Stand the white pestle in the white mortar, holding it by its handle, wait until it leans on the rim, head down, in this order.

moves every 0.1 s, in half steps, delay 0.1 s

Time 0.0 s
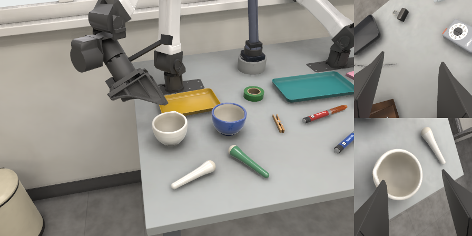C537 R490595385553570451488449415075 L651596419510568427423552538075

hold
R501502494502496502500
R504504481507492505500
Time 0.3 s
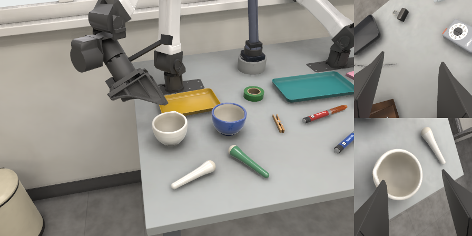C537 R490595385553570451488449415075 L651596419510568427423552538075

R507506466512486510500
R512506450516480515500
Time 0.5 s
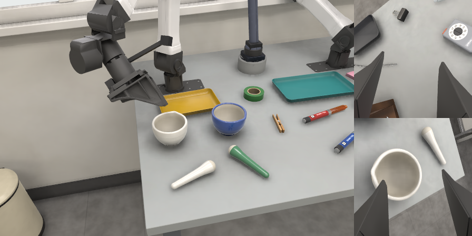C537 R490595384553571454491451413075 L651596419510568427423552538075

R520506440518476518500
R528506432519474522500
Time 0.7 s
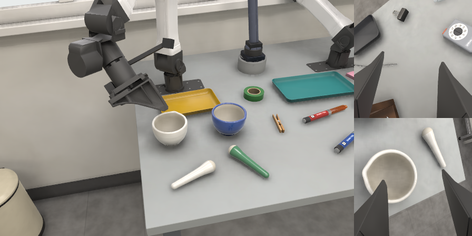C537 R491596380553576461499455411075 L651596419510568427423552538075

R536506431520472524500
R540506430520470524500
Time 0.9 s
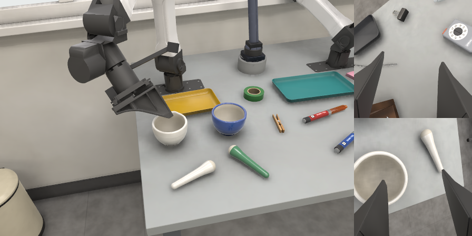C537 R494596374550581470509460409075 L651596419510568427423552538075

R542508431520470526500
R545508435518470527500
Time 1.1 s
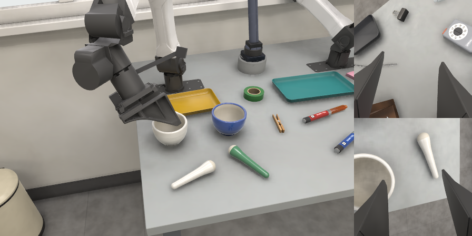C537 R497596368547586479520466408075 L651596419510568427423552538075

R542512442516472527500
R539516446514472526500
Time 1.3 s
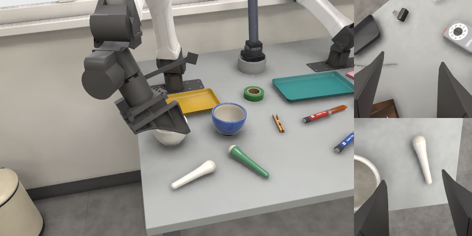C537 R501597363541590487531473409075 L651596419510568427423552538075

R533520456513476524500
R529522463511478520500
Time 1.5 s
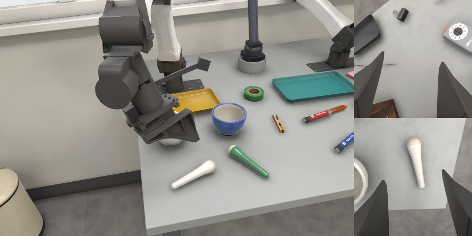C537 R504598359535594494540479411075 L651596419510568427423552538075

R522522471508480519500
R515522474505482515500
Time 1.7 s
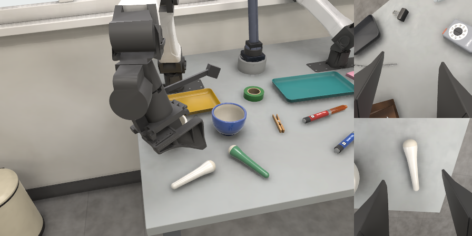C537 R506600356529596499547485413075 L651596419510568427423552538075

R510518481503488512500
hold
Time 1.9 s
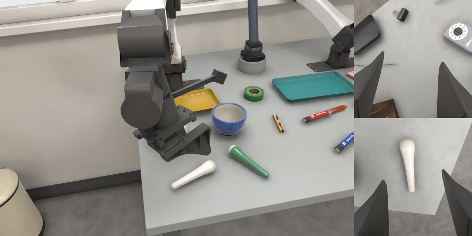C537 R507601354525597502552488415075 L651596419510568427423552538075

hold
hold
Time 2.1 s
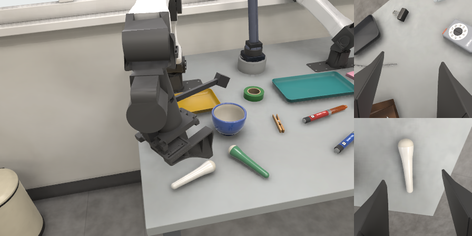C537 R508602353524597502553489416075 L651596419510568427423552538075

R490514492502500500492
R479528488504502499468
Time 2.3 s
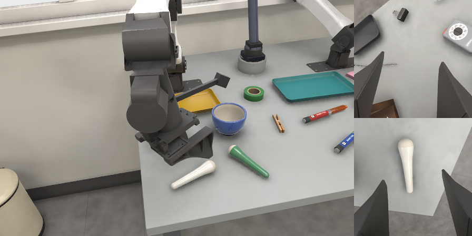C537 R507602353524597502553489416070 L651596419510568427423552538075

R470544486506508499500
R462552484510514498488
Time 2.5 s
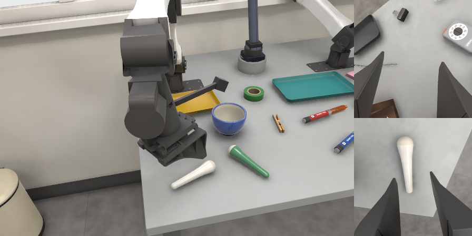C537 R506605352524597503552490415043 L651596419510568427423552538075

R460558484509518496500
R466560485509518496500
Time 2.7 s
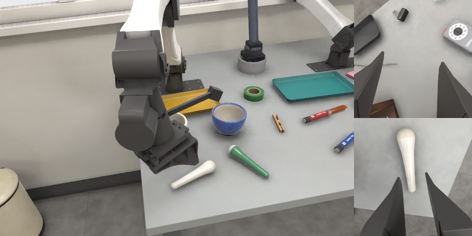C537 R503609351525597505548492413033 L651596419510568427423552538075

R475558487507514496500
R484554491
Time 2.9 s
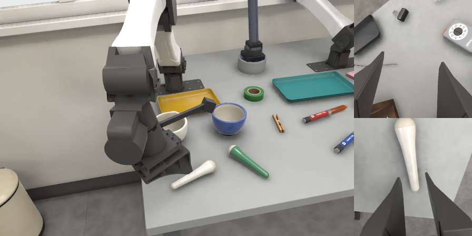C537 R500614349526596506544494410033 L651596419510568427423552538075

R491550496503504497500
R497544497
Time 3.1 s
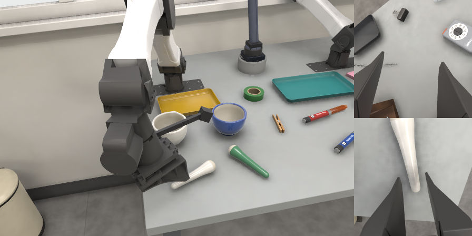C537 R498618349526596506542494410033 L651596419510568427423552538075

R500536498
R500526500502502500500
